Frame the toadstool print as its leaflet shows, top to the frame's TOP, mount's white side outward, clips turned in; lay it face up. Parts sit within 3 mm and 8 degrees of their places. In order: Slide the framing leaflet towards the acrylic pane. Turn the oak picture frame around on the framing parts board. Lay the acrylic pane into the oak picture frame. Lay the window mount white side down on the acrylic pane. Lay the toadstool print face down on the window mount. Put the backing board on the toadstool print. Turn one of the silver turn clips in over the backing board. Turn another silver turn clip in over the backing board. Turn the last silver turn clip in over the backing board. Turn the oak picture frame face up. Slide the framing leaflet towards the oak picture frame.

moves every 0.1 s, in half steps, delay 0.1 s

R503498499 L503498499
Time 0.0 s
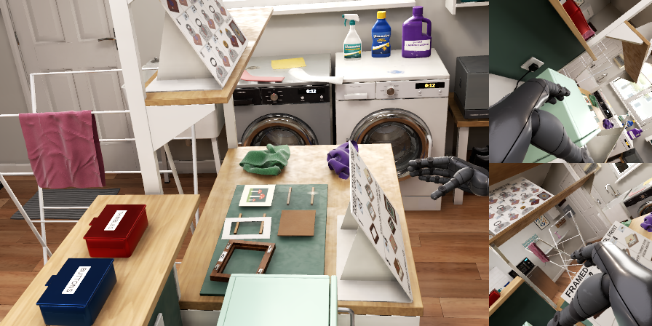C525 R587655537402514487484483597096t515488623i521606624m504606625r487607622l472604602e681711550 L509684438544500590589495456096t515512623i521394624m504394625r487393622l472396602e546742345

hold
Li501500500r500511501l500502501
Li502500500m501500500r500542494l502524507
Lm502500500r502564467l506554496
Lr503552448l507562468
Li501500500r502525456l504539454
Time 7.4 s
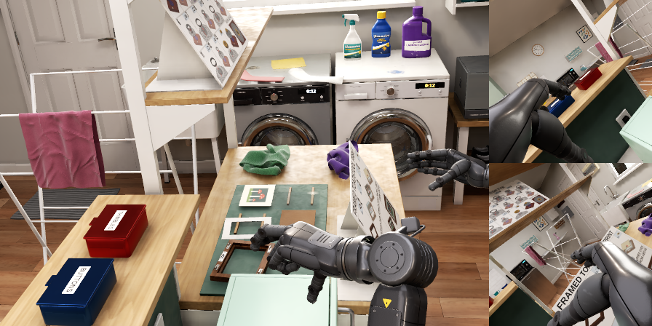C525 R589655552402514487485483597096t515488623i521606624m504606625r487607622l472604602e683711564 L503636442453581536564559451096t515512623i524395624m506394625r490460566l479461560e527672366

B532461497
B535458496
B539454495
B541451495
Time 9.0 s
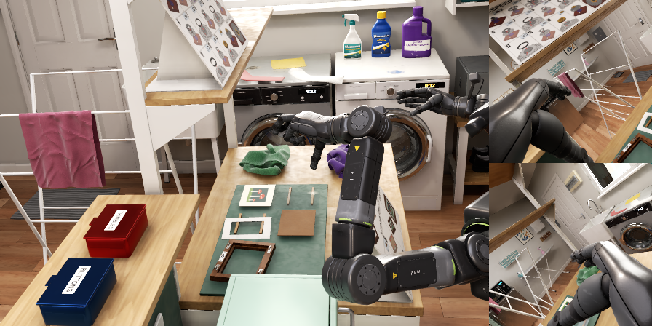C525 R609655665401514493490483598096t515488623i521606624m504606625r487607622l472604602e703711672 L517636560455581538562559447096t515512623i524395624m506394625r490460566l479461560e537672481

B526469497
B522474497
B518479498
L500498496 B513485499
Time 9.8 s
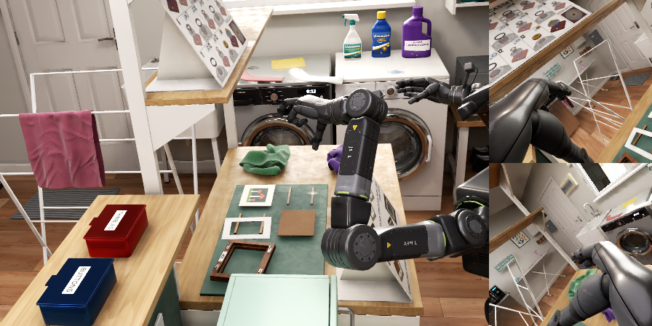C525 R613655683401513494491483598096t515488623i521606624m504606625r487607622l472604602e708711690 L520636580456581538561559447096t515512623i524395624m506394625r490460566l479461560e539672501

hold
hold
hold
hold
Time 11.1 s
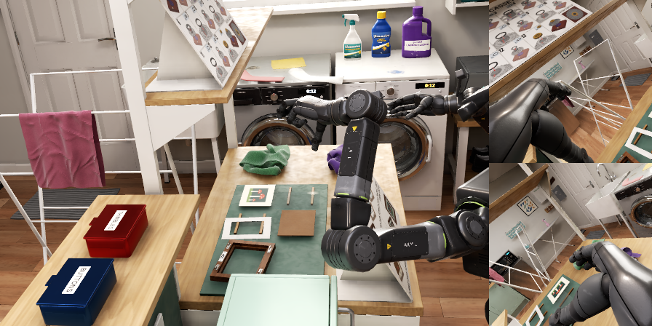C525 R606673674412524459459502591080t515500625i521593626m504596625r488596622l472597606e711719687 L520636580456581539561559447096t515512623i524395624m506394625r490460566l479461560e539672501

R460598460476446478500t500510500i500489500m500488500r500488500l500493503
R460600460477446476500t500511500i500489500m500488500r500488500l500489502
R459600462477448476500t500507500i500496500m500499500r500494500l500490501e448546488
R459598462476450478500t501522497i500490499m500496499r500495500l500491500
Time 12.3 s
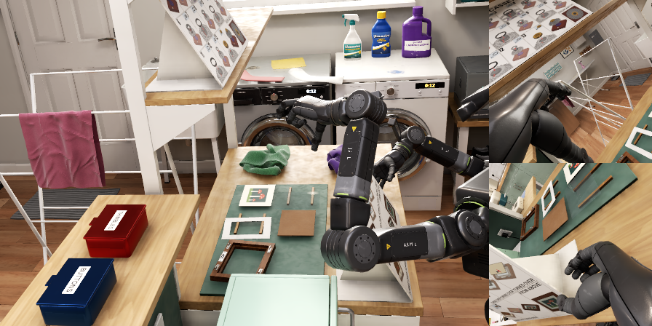C525 R589718655481515403417550524031t515523624i521569625m504570625r488571622l472574609e688736680 L520636580456581539561559447096t515512623i524395624m506394625r490460566l479461560e539672501

Rt500505500i500497500m500499500
Rt499497501i500503500m500501500
Ri500503500m500501500
hold
R504496500
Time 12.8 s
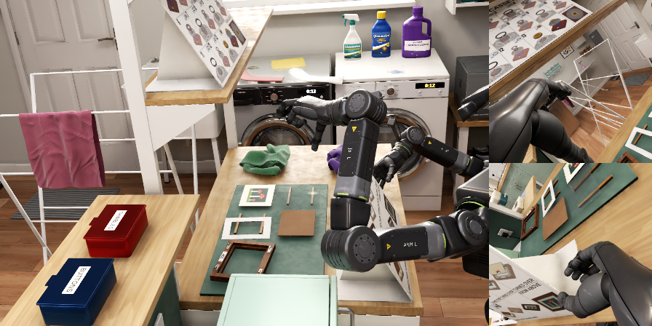C525 R589718655481515403417550524030t515525624i521569625m504569625r488570622l472573609e688736680 L520636580456581539561559447096t515512623i524395624m506394625r490460566l479461560e539672501

Rt500499500
R504496500
hold
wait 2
R500498491
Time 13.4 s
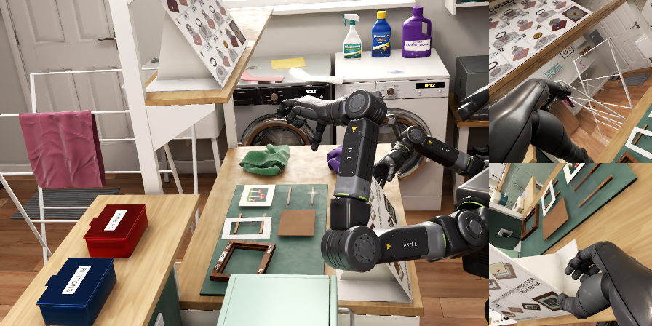C525 R589718655481515403417550524031t515524624i521570625m504570625r488570622l472573609e688736681 L520636580456581539561559447096t515512623i524395624m506394625r490460566l479461560e539672501

R499498481i500501500
R497498464t501504499i500499500
R496498452t500502500m500499500r500498500l500498500
R495500450t500503500i500496500m500497500r500496500l500496500
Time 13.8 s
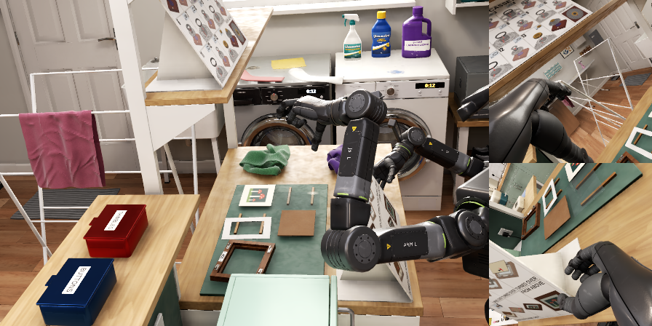C525 R588718651481515403417550524031t515524624i521570625m504570625r488570622l472573609e687737680 L520636580456581539561558447096t515512623i524395624m506394625r490460566l479461560e539672501

R495500454t500499500i500501500m500500501r500495500l500495500
R497498464t500505499i500498500m500499500
R500498475t500502500i500497500m500497500
R500498487t500502500i500498500m500499500
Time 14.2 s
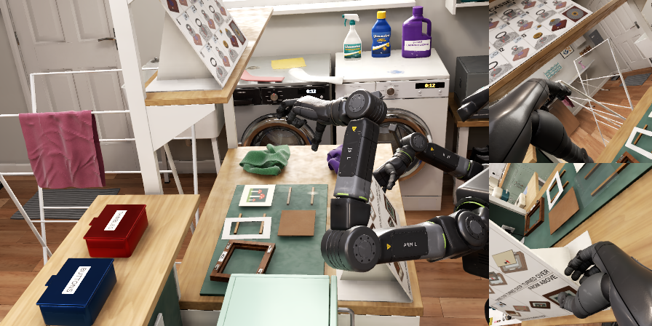C525 R587718641481515403417550524027t515527624i521569625m504569625r488566622l472568609e686738679 L520636580456581539561559447096t515512623i524395624m506394625r490460566l479461560e539672501

Rt500498501m500498500
Rt500500501i500499500
Rt501505499i500497499m500498499r500496500l500496500
Rt500504500i500496500m500495500r500495500l500495500
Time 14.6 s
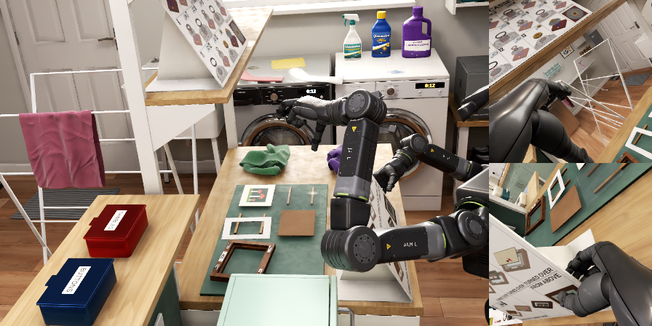C525 R586718640481515403417550524022t515529624i521565625m504566625r488564622l472567609e686739679 L520636580456581539561558447096t515512623i524395624m506394625r490460566l479461560e539672501

Rt500504500r500495500l500495500
Ri500498501r500495500l500495500
Rt500503500i500497500m500495500r500495500l500495500
Rt500504500i500496500m500495500r500499500l500495500
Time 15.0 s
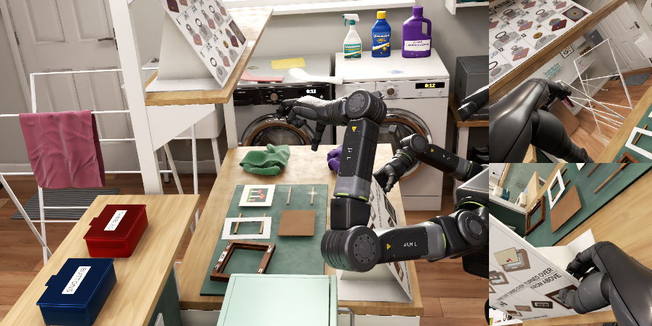C525 R586718640481515403417550524014t515533624i521562625m504561625r488559622l472560609e686739679 L520637580456581539561558447096t515512623i524395624m506394625r490460566l479461560e539672501

Rt500504500i500495500m500495500l501495500
Rt500504500i500496500m500495500l501495500
Rt500504500i500495500m500495500l501500500
Rt500504500i500495500m500495500
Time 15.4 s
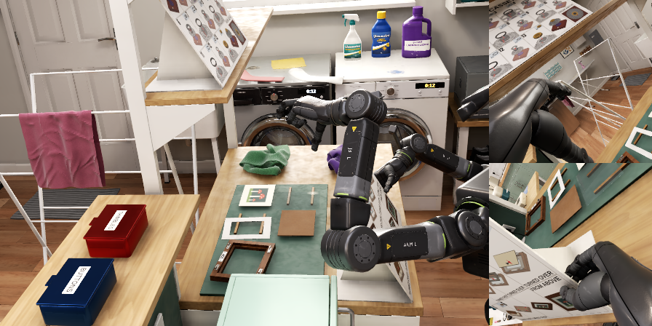C525 R587718640481515403417550524003t515537624i521557625m504554626r488559622l472555609e686739679 L520636580456581539561559447096t515512623i524395624m506394625r490460566l479461560e539672501

Rt500504500i500495500m500499500
Rt500501500i500497500m500499499r500499500l499500500
Rt500506498i500498499m500497499
Rt501511496i500496498m500495498r500498499l500499500
Rt501515495i499494497r500498499l501499500
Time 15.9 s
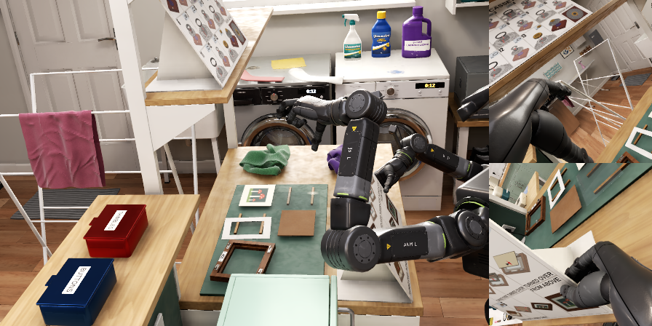C525 R587718640481515403417550524000t515539625i521553626m504554626r488558622l472557609e686739679 L520636580456581539561559447096t515512623i524395624m506394625r490460566l479461560e539672501

Rt501514495m500495497r500498499
Ri499493497m501494497
Rl500499500
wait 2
R507498508
R510498519
R516498538
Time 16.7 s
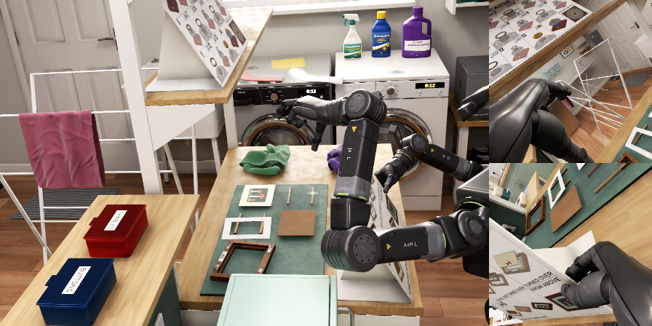C525 R587718640481515403417550524000t515540624i521553625m504553626r488556621l472555609e686738679 L520637580456581539561558447096t515512623i524395624m506394625r490460566l479461560e539672501

R521498554
R523498562
R524498565
R524498565
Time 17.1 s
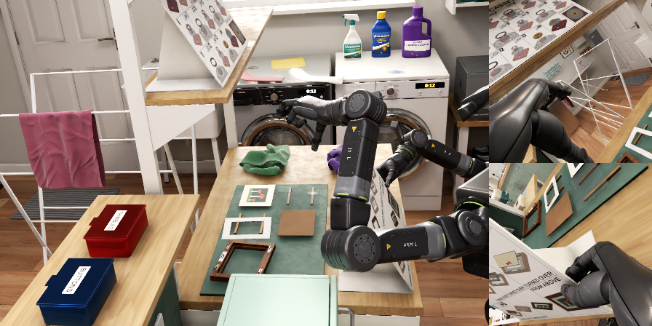C525 R590718650480515403417550524000t515540624i521553625m504553626r488556621l472556609e689737680 L520636580456581539561559447096t515512623i524395624m506394625r490460566l479461560e539672501

R524496565
R525496563
R524496561
R520498552
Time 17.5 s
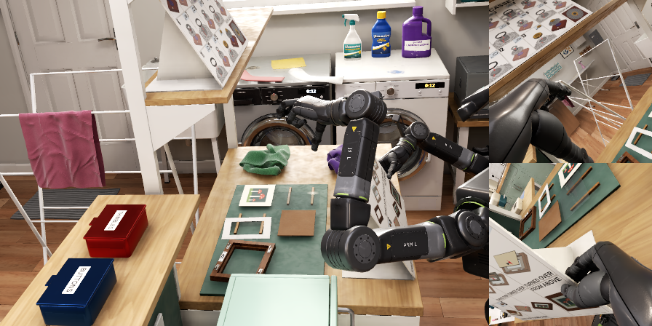C525 R596718666480515403417550524000t515540624i521553625m504553626r488556621l472556609e693734682 L520636580456581539561559447096t515512623i524395624m506394625r490460566l479461560e539672501

R515496540
R511496526
R508498518
hold
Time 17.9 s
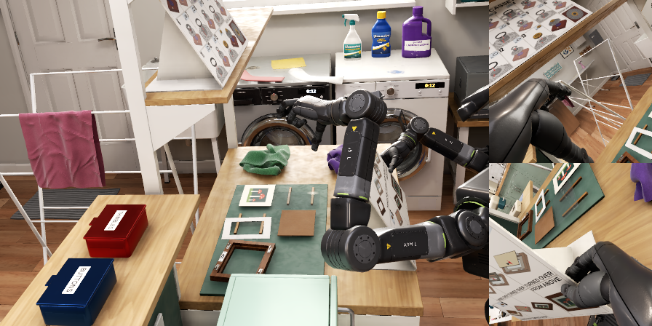C525 R598718673481515403417550524000t515540624i521553625m504553626r488556621l472556609e693732683 L520636580456581539561559447096t515512623i524395624m506394625r490460566l479461560e539672501

hold
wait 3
R501496498
hold
hold
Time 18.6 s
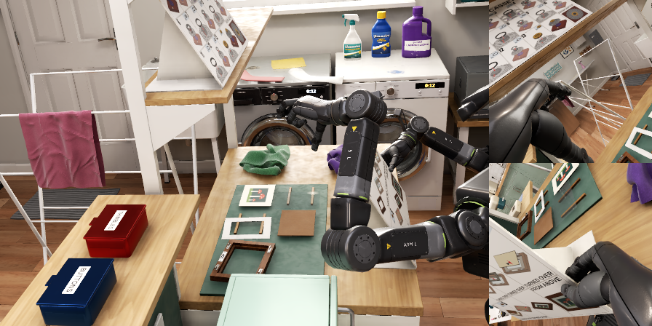C525 R598718674481515403417550524000t515540624i521554625m504554626r488556621l472556609e693732683 L520636580456581539561559447096t515512623i524395624m506394625r490460566l479461560e539672501

hold
Rt501507498i500497499m500497499
Rt500501500i500499500m500499500
Rt500499500i500501500m500501500r500501500l500501500
Rt500498500i500502500m500502500r500502500l500502500
Rt500498500i500502500m500502500r500503500l500503500
Rt500497500i500503500m500503500r500504500l500504500
Rt500495500i500505500m500506499r500506500l500507500
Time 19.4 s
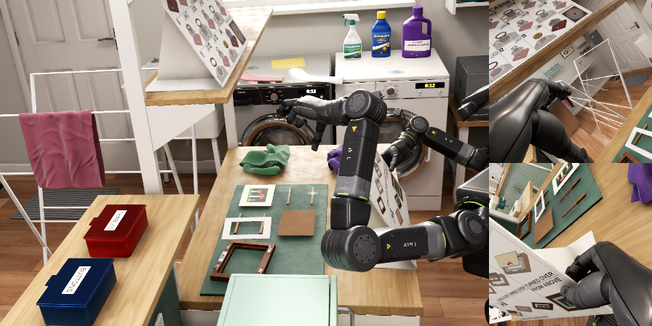C525 R598717674481515403417550524004t515537625i521556625m504556626r488558621l472558609e693732683 L520636580456581539561559447096t515512623i524395624m506394625r490460566l479461560e539672501

Ri500505500r500504501
Rr500501501
hold
Rr500499500
Rt500499500
